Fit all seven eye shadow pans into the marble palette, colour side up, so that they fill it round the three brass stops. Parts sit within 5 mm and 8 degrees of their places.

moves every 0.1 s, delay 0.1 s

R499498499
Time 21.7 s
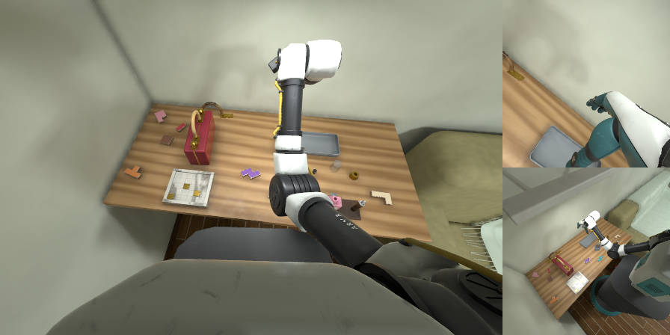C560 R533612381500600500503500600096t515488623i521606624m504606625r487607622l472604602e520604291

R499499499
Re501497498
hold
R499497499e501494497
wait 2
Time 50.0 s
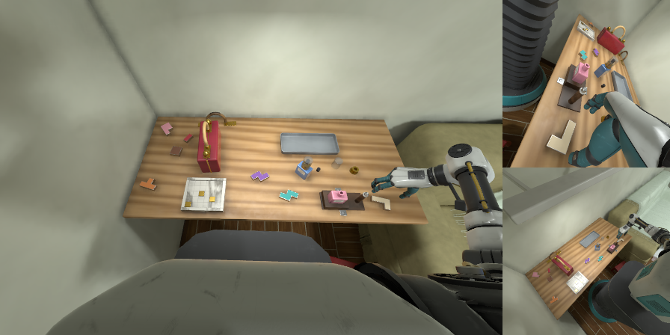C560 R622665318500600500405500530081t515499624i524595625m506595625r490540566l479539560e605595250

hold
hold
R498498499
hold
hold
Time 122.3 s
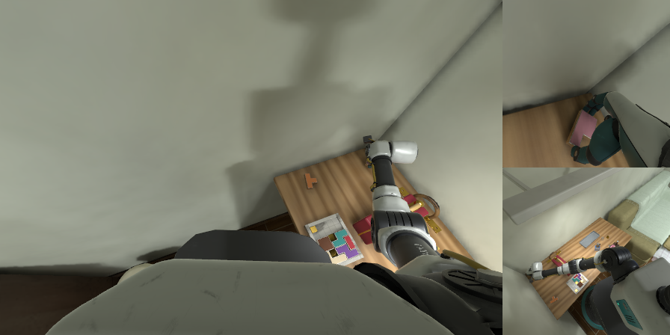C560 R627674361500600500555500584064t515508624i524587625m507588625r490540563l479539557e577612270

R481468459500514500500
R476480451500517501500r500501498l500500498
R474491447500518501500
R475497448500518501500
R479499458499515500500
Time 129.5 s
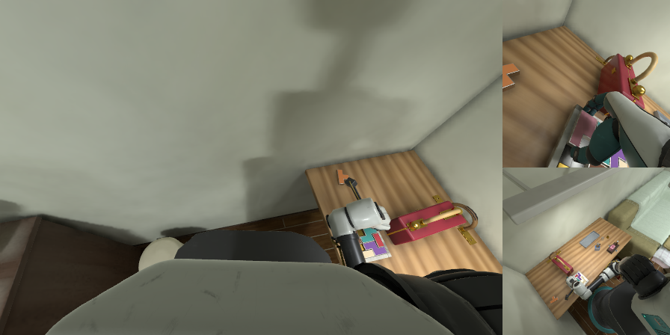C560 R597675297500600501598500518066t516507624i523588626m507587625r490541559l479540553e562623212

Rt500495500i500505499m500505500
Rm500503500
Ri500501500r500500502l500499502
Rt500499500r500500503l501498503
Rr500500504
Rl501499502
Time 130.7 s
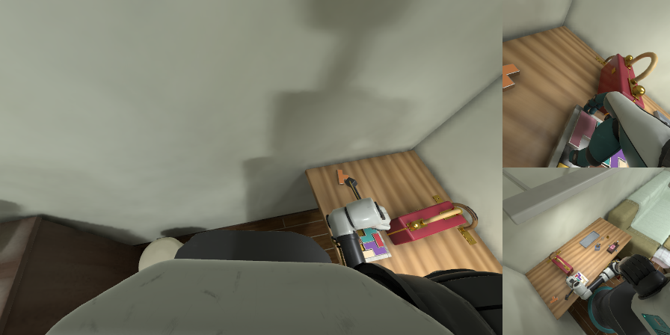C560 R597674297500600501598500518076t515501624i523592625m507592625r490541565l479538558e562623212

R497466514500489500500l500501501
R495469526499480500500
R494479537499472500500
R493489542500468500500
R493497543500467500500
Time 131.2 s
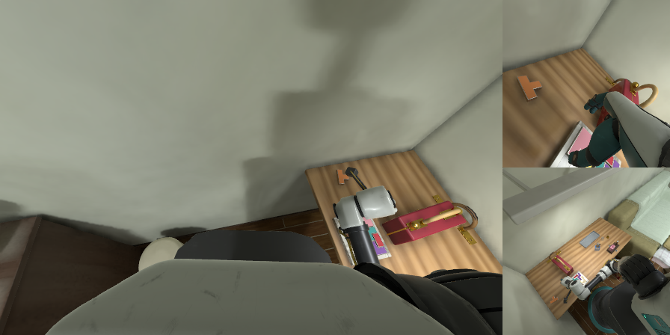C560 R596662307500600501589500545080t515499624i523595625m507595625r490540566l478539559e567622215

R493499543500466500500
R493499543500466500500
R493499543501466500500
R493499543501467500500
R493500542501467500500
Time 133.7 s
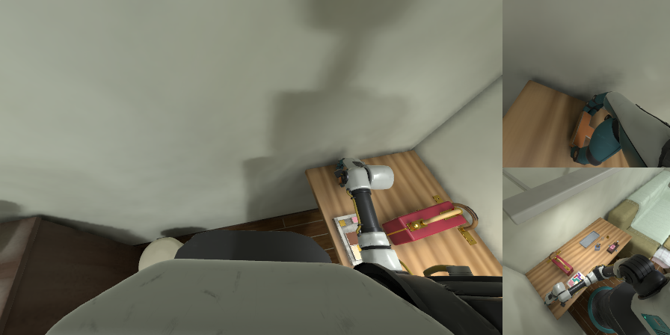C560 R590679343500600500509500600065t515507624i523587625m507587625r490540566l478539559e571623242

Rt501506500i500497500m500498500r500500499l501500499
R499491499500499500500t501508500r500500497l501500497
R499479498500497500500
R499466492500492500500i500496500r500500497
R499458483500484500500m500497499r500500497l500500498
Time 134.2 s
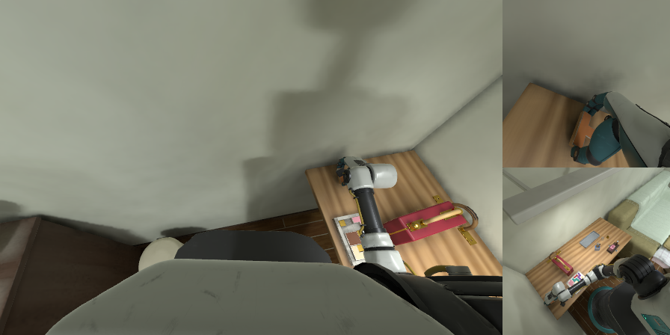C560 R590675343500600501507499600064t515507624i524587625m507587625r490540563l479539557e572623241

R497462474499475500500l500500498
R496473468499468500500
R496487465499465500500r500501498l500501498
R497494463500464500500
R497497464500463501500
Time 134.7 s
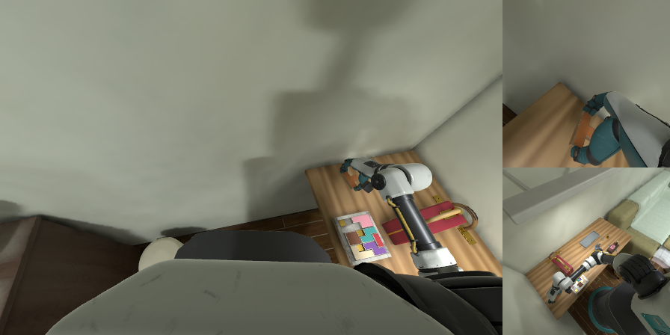C560 R589662330501600500462500593064t515507624i524587625m507587625r490540560l479540554e593610230

R496499464499463501500
R496499464499463501500
R496499464500464501500
R497498464500463501500
R497499464499463500500
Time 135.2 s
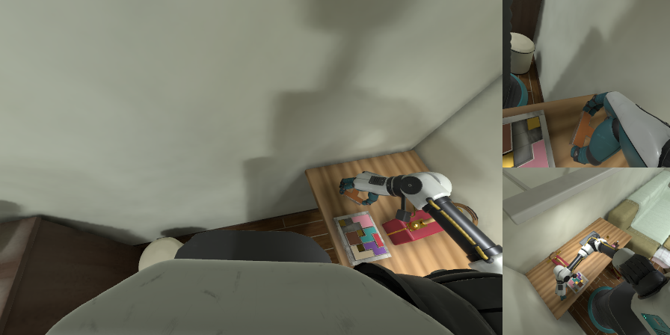C560 R587662312500600501416500555064t515507624i524587625m507587625r490541559l479540553e610589226

R498499464499463500500
R497499464499464500500
R497503466499465501500
R497510469499469501500
R498517477499476500500
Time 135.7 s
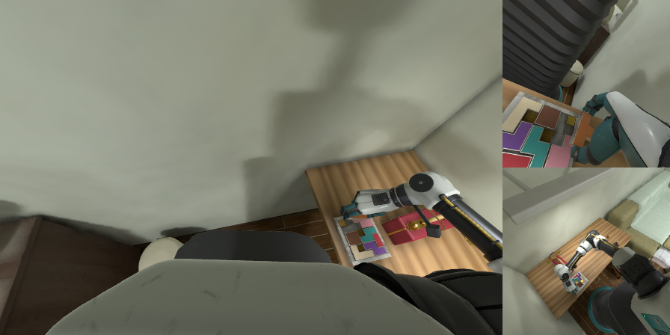C560 R586663295500600500400500498064t515507624i524587625m507587625r490541559l479540553e614583226

R499521486500486500500
R499519495500494500500
hold
hold
Rt502507500m499497500r499501499
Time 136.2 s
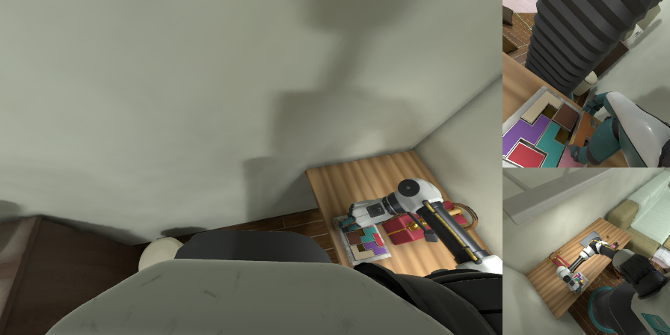C560 R586671290500600500402500481064t515507624i524587625m507587625r490541559l479540553e607595225

R499499500
hold
R499500500499501499500
R499502500499502499500
R499504500
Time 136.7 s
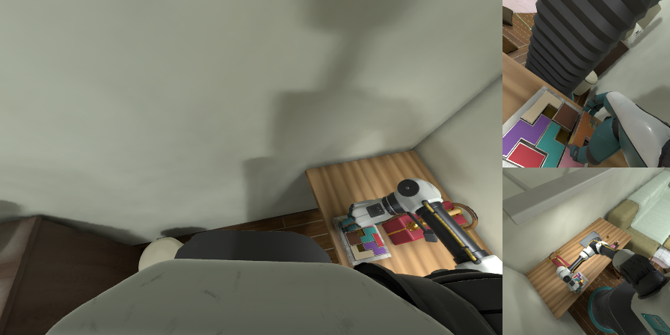C560 R586671290500600499402500481064t517507624i524587625m506587625r490542559l478540553e607595225

R499504500
R499502501t499507500m501498500
hold
R499499501
hold
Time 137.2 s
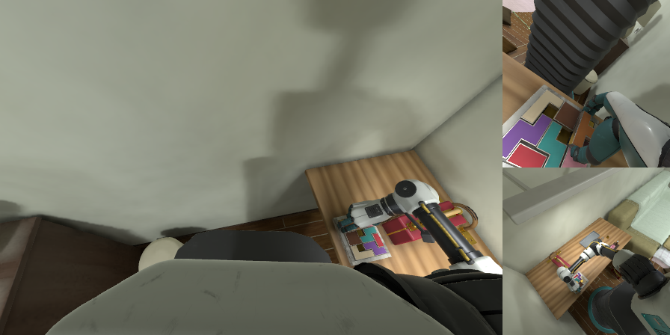C560 R586673290500600499402500482064t516507624i524587625m507587625r490542559l478540553e605597225

hold
R499501500
R500503500501499501500
R500503501
hold
R500500501
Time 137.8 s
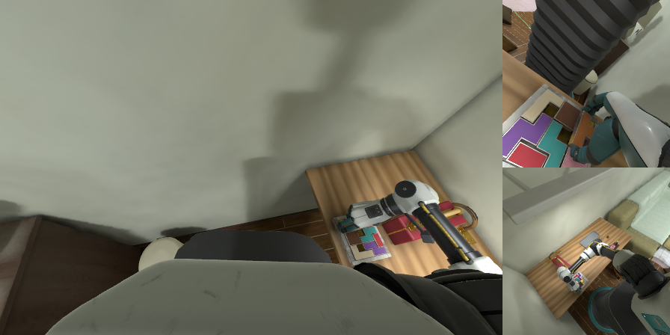C560 R586673290500600500402500482064t516507624i524587625m507587625r490542559l478540553e605597225

R500498501
hold
hold
R498498500
hold
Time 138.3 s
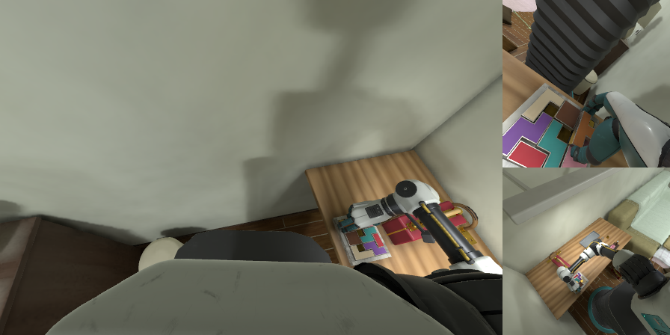C560 R586673290500600500402500482064t516507624i524587625m507587625r490542559l478540553e605597225

hold
Rt500503500i500498500m500499500
Rt501500500i500500501m500499500
Rt500498500i500502500m500502500
Rt500496500i500504500m500505500
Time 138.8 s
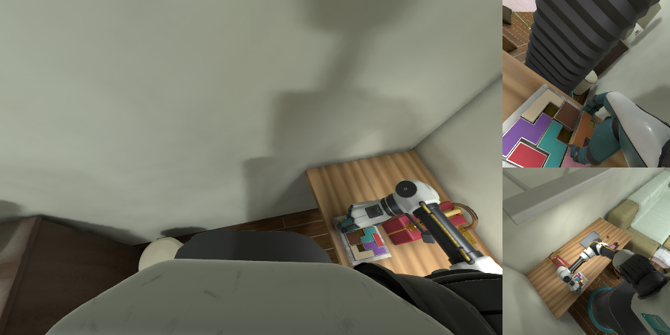C560 R586673290499600500402500482066t516506624i524587626m507587625r490542559l478540553e605597225

Rt500495500i500505499m500505500
Ri500504500m500503500r500500501l500500501
Rt500498500i500502500r500500503l500499503
Rr500500504l500499504
Ri500499500m499500500l501499504
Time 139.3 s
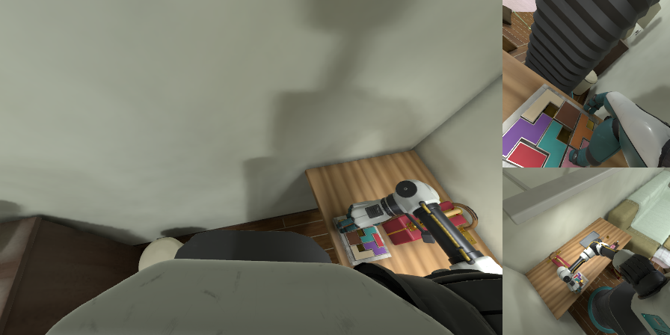C560 R586673290499600500402500481076t516502624i524593625m507592625r490541561l478540555e605597225

Rr500500502
Rr500500502
Rl500500502
Rr500500502
R499497501r500499501
R499486503500501500500r500499501
R499472507500503500500t499496500i500504500m500504500
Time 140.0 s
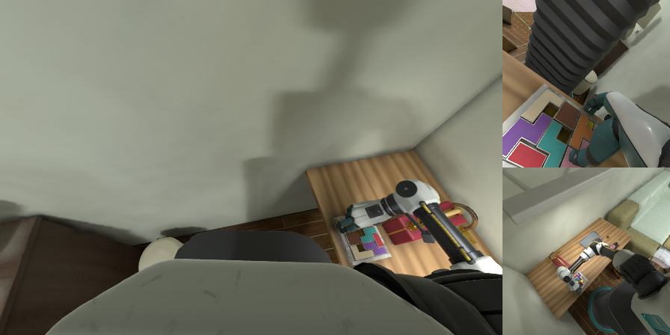C560 R586672290499600500402499482075t516501624i524592625m506592625r490541565l478539560e605597225

R500459519500508499500
R500453532500512499500
R500454540500515500500t500499500
R500459540500515500500
R500468532500512500500
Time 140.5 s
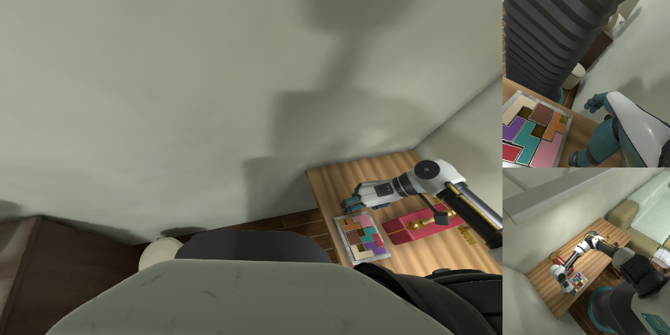C560 R586653303500600500400500498083t515497624i524596625m506596625r490540566l478539560e615583230

R499477522500508500500
R499487511500504500500
R499495504500502500500
hold
hold
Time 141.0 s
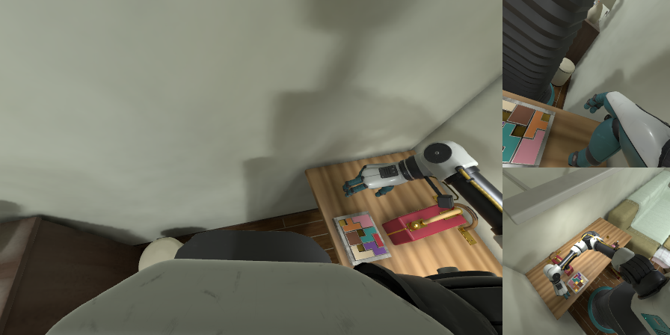C560 R587646310500600500400500508083t515497624i524596625m506596625r490540566l478539560e616581234

hold
hold
hold
hold
hold
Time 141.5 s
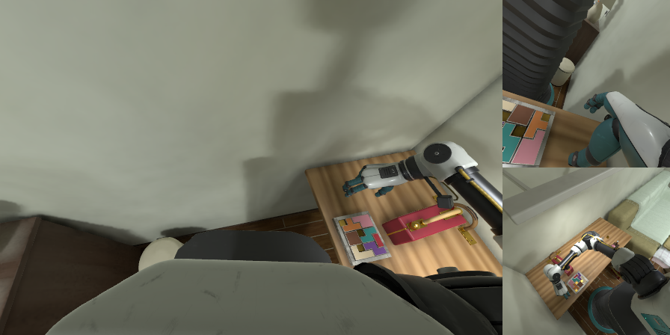C560 R587646310500600500400500508083t515497624i524596625m506596625r490540566l478539560e616581234

hold
hold
hold
hold
hold
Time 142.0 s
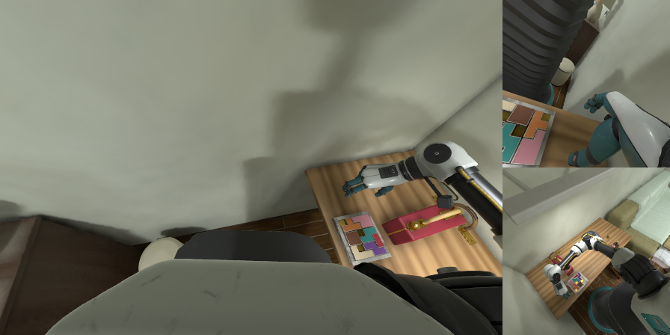C560 R587646310500600500400500508083t515497624i524596625m506596625r490540566l478539560e616581234

done
